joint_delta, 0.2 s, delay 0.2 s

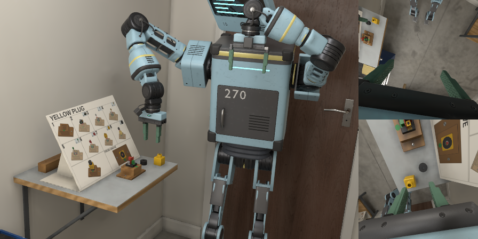R joints -24 132 -1 134 -87 38 67, 285 -359 114, -1 1 -100, -20 -98 0, 50. L joints 121 13 -69 88 113 -115 85, 365 27 463, 0 0 -100, 0 100 0, 110. Torso joints 513. Base. Camera 1970 245 714, -92 -27 -27, -29 96 5

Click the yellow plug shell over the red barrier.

R377496587504397510630500 L489501495498497504495500 T504 B500500500
